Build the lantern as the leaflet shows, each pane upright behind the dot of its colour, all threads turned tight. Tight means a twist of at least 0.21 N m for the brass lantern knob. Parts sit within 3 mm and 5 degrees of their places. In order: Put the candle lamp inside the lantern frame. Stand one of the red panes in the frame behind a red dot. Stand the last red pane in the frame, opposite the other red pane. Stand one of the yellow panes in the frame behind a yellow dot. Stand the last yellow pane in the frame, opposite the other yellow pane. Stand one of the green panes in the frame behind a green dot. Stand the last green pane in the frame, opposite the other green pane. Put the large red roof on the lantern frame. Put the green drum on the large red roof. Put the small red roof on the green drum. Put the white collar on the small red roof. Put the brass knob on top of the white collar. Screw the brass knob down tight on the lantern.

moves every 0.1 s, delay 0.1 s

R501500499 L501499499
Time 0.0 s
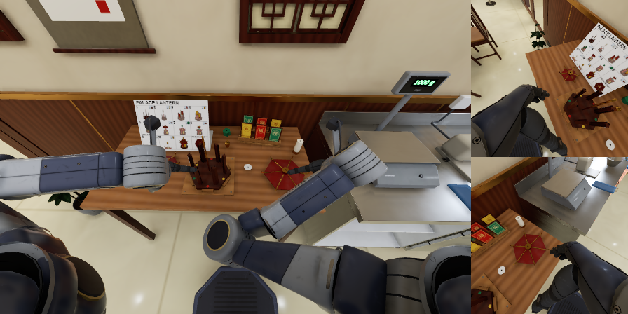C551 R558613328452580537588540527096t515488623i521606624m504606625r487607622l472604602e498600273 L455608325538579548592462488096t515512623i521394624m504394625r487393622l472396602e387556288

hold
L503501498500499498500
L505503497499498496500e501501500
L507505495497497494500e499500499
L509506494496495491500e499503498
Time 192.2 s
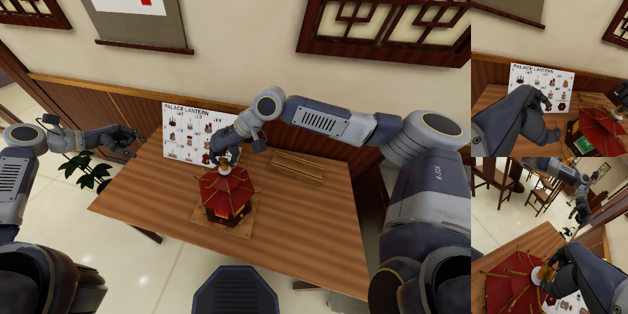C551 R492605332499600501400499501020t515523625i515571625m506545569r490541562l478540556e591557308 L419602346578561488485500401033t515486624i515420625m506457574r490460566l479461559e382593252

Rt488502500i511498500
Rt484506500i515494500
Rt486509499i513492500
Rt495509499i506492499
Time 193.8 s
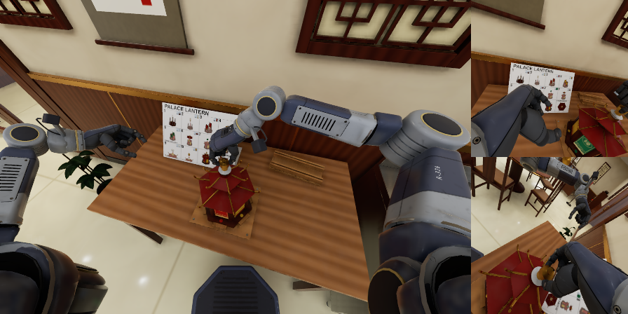C551 R492605332500600501400500501014t513527625i517568625m506545569r490541562l478540556e591557308 L419602346578561488485500401033t515486624i515420625m506457574r490460566l479461559e382593253

Rt501497500i498503500
Rt501495500i499504500
Rt498497500i503503500
Rt491500500i509500500
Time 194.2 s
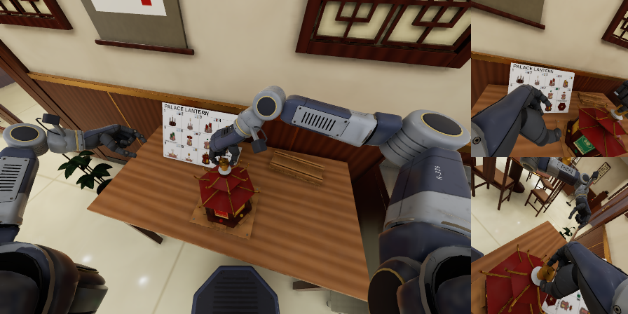C551 R492605332500600501400500501021t514523625i516572625m506545569r490541562l478540556e591557308 L419602346578561488485500401033t515486624i515420625m506457574r490460566l479461559e382594253

Rt485505500i514496500
Rt485508499i515492499
Rt491509499i509492499
Rt500510500i500491499
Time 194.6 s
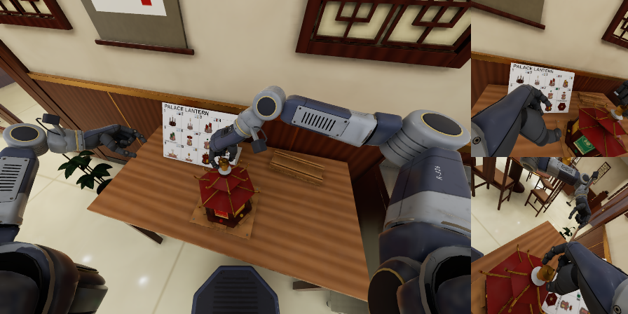C551 R492605332500600501400500501010t497529624i533565625m506545569r490541562l478540556e591557308 L419602346578561488485500401033t515486624i515420625m506457574r490460566l479461559e382593253

Rt508512500i494488498
Rt510512499i492488497
Rt511507500i494491498
Ri494492497
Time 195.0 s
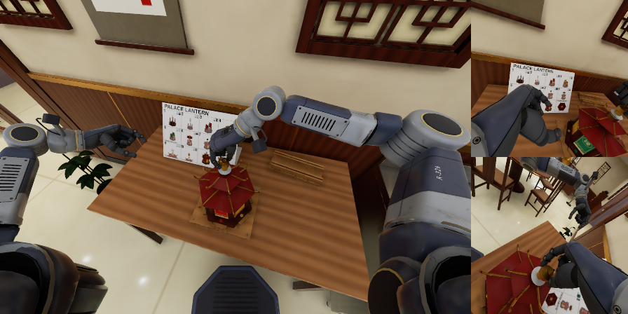C551 R492605332500600501400499501005t499534625i530562625m506545569r490541562l478540556e591557308 L419602346578561488485500401033t515486624i515420625m506457574r490460566l479461559e382593253

Rt512507499i494492497
Rt512508498i493492496
Rt513509497i493492496
Rt513510497i493491497
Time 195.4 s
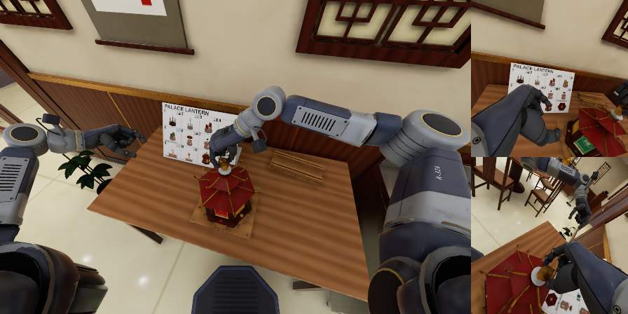C551 R492605332500600501400499501011t504529625i525565625m506545569r490541562l478540556e591557308 L419602346578561488485500401033t515486624i515420625m506457574r490460566l479461559e382593252

Rt513511497i494490497
Ri494489497
Rt509513496
Rt503499499i497502500
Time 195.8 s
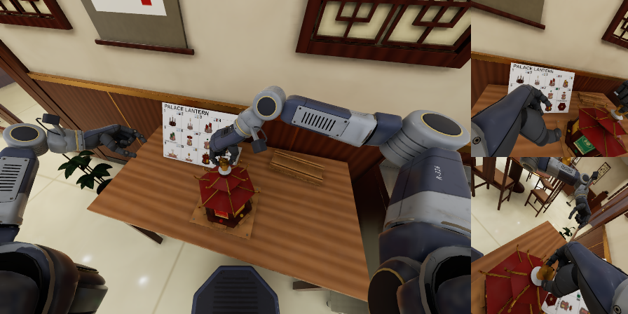C551 R492605332499600501400499501015t513526625i516567625m506545569r490541562l478540556e591557308 L419602346578561488485500401033t515486624i515420625m506457574r490460566l479461559e382593252

Rt502496499i500505500
Rt500496500i501505500
Rt494498500i506502500
Rt487502500i512498500
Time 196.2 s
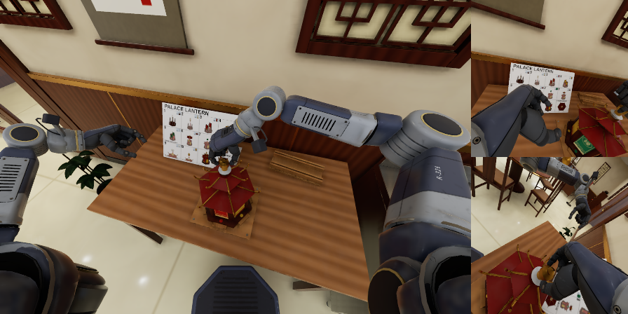C551 R492605332500600501400499501021t512522624i517572625m506545569r490541562l478540556e591557308 L419602346578561488485500401033t515486624i515420625m506457574r490460566l479461559e382593253

Rt484507500i515493500
Rt488509500i512491500
R501500499t497510500i504491499
Rt505512500i496489498
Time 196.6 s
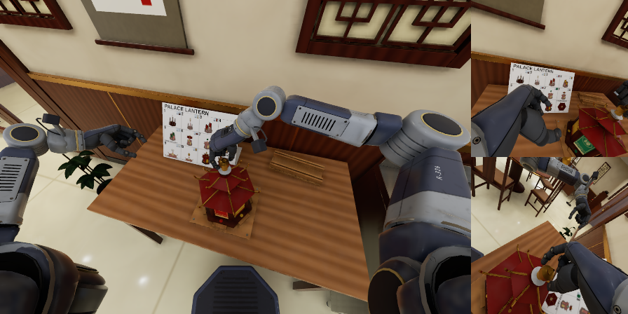C551 R492605332500600501400500501008t496531625i533563625m506545569r490541562l478540556e591557308 L419602346578561488485500401033t515486624i515420625m506457574r490460566l479461559e382594252

Rt510513499i493488497
Rt511508500i493491498
Rt511507499i494491497
Rt511507499i493492497
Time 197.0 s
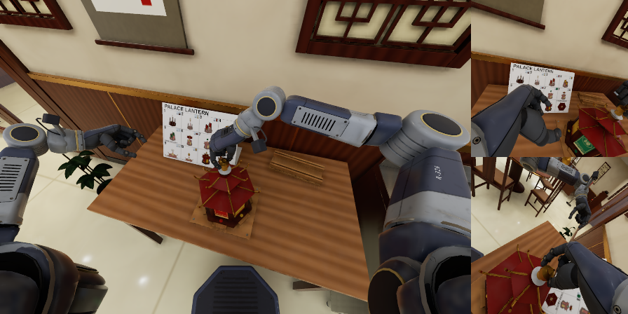C551 R492605332499600501400499501004t502534625i529561625m506545569r490541562l478540556e591557308 L419602346578561488485500401033t515486624i515420625m506457574r490460566l479461559e382593253

Rt510506498
Rt511507498i493492496
Rt512508497i493491496
Rt512510497i493491496
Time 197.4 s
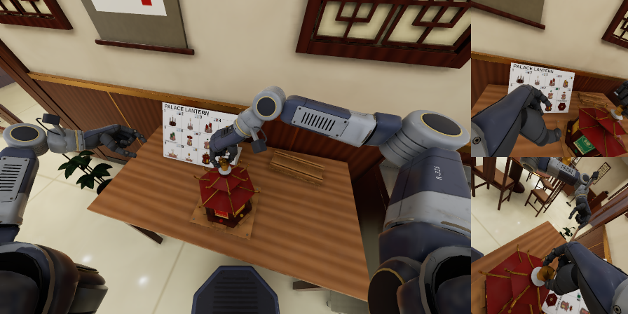C551 R492605332499600501400499501011t507529625i523565625m506545569r490541562l478540556e591557308 L419602346578561488485500401033t515486624i515420625m506457574r490460566l479461559e382593253

Rt511511497i494489497
Ri496489497
Rt503499500i497501500
Rt501496499i499504499
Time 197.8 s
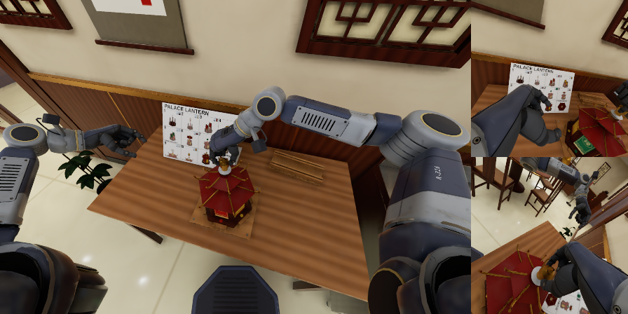C551 R492605332500600501400500501015t514526625i516568625m506545569r490541562l478540556e591557308 L419602346578561488485500401033t515486624i515420625m506457574r490460566l479461559e382593252

Rt500495499i499505499
Rt496497500i503503500
Rt490501500i510499500
Rt484506500i515494500
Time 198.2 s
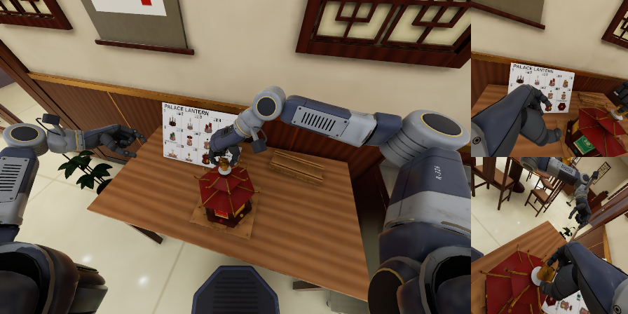C551 R492605332500600501400500501021t510522625i520572625m506545569r490541562l478540556e591557308 L419602346578561488485500401033t515486624i515420625m506457574r490460566l479461559e382593253

Rt485509500i514492500
Rt493509500i507492500
Rt503511500i499490499
Rt509513499i493488497
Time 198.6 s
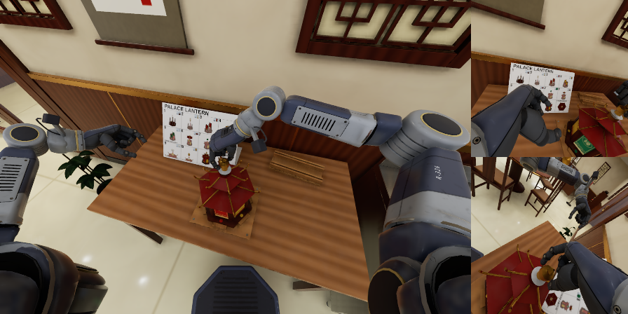C551 R492605332500600501400500501006t498533625i532562625m506545569r490541562l478540556e591557308 L419602346578561488485500401033t515486624i515420625m506457574r490460566l479461559e382594253

Rt510512499i493488497
Rt511507500i494491498
Ri494492497
Rt512507499i493492497
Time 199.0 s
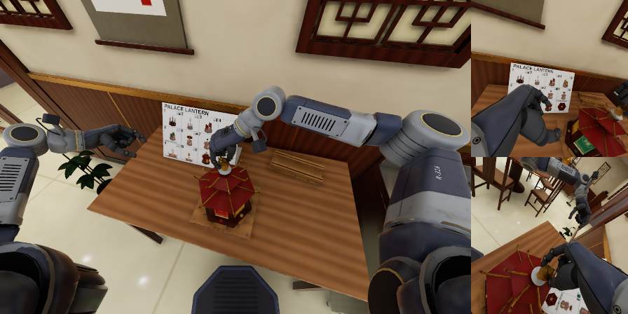C551 R492605332499600501400499501006t500532625i529562625m506545569r490541562l478540556e591557308 L419602346578561488485500401033t515486624i515420625m506457574r490460566l479461559e382593252

Rt512508498i492492496
Rt513509497i492491496
Rt513510496i493491496
Rt512511496i494490496
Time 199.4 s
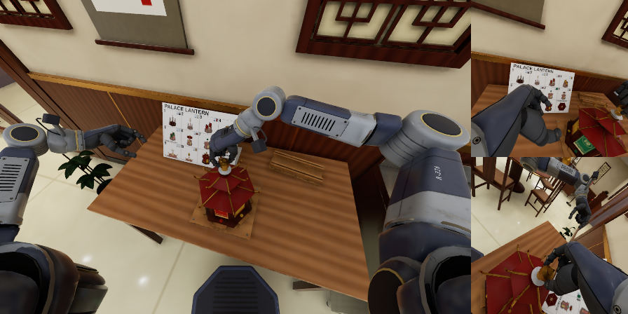C551 R492605332500600501400500501013t507528625i521566625m506545569r490541562l478540556e591557308 L419602346578561488485500401033t515486624i515420625m506457574r490460566l479461559e382593252

Rt511513497i495489497
Rt509514497
Rt502498500i498503500
Rt501495500i500505500
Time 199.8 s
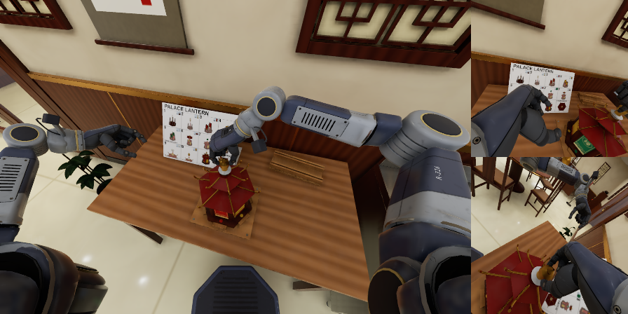C551 R492605332499600501400499501016t514526625i515568625m506545569r490541562l478540556e591557308 L419602346578561488485500401033t515486624i515420625m506457574r490460566l479461559e382593252

Rt498496500i502504500
Rt493499500i508501500
Rt486504500i514497500
Rt484508500i515493500
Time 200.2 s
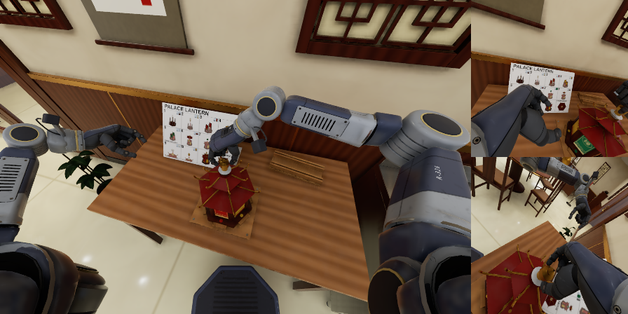C551 R492605332500600501400500501020t507523625i524571625m506545569r490541562l478540556e591557308 L419602346578561488485500401033t515486624i515420625m506457574r490460566l479461559e382594253

Rt489509499i510492499
Rt499510499i502491499
Rt507512499i495489498
Rt510512499i493488497
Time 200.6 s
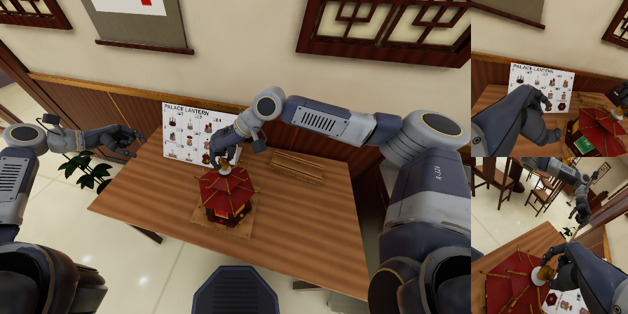C551 R492605332500600501400500501003t499535624i532561624m506545569r490541562l478540556e591557308 L419602346578561488485500401033t515486624i515420625m506457574r490460566l479461559e382594253

Rt510506500i494491498
Ri494492497
Rt511506499i493492497
Rt511506498i493492496
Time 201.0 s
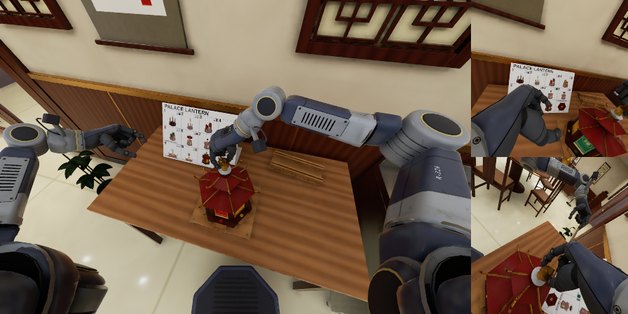C551 R492605332499600501400499501006t502533625i528562625m506545569r490541562l478540556e591557308 L419602346578561488485500401033t515486624i515420625m506457574r490460566l479461559e382593253

Rt512507498i493492497
Rt512508497i493491496
Rt511510497i493490497
Rt510511497i494489497
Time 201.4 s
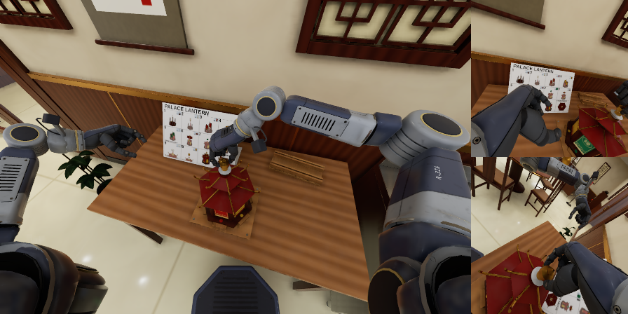C551 R492605332500600501400500501013t510528625i520567625m506545569r490541562l478540556e591557308 L419602346578561488485500401033t515486624i515420625m506457574r490460566l479461559e382593252

Rt509512497
Rt502499500i497501500
Rt501496500i499504500
Rt500496499i500505499
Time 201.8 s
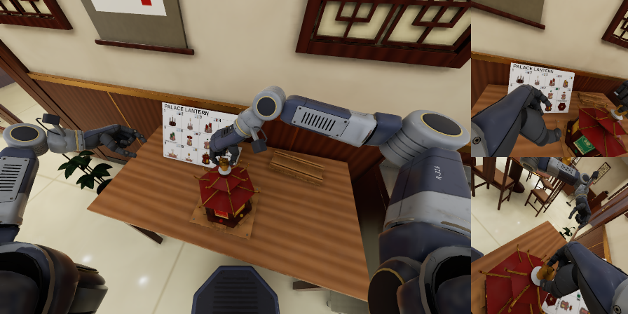C551 R492605332500600501400500501018t514525625i515570625m506545569r490541562l478540556e591557308 L419602346578561488485500401033t515486624i515420625m506457574r490460566l479461559e382593252

Rt495498499i505503499
Rt488501500i511499500
Rt484506500i516494500
Rt486508500i513492500
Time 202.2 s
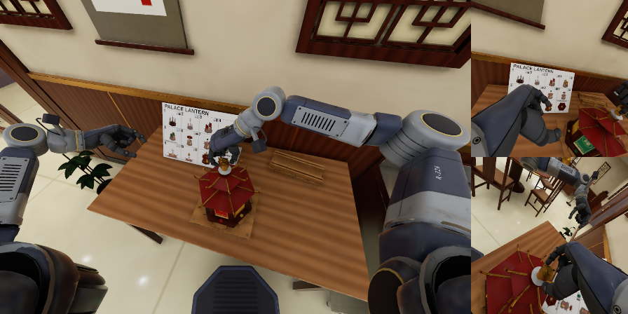C551 R492605332500600501400500501018t503524625i527570625m506545569r490541562l478540556e591557308 L419602346578561488485500401033t515486624i515420625m506457574r490460566l479461559e382594253

Rt494509500i505491500
Rt504511500i497489499
Rt510513499i493487497
Rt512508500i494491497
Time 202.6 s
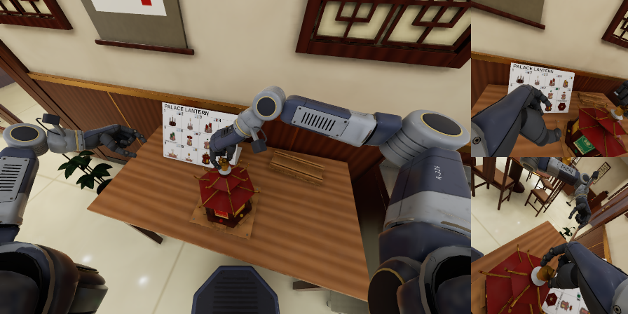C551 R492605332500600501400500501004t499534625i531561625m506545569r490541562l478540556e591557308 L419602346578561488485500401033t515486624i515420625m506457574r490460566l479461559e382594253

Ri494492497
Rt511507499i494492497
Rt511507499i493492497
Rt512508498i492492497
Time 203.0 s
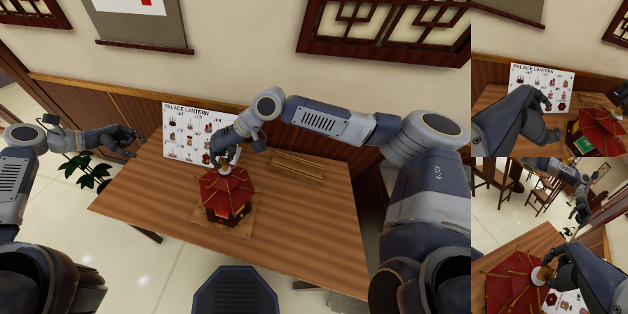C551 R492605332500600501400500501008t502531625i528563625m506545569r490541562l478540556e591557308 L419602346578561488485500401033t515486624i515420625m506457574r490460566l479461559e382594252

Rt513509497i492491496
Rt513510497i493490496
Rt512512496i494489496
Rt511513496
